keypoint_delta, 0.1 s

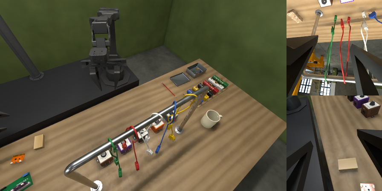R -528 566 266, 84 43 33, 40 -9 -91, 66. L -101 404 344, 10 83 -55, 99 -5 11, 48. Camera 782, 6 79 61, 100 -8 0

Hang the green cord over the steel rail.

done
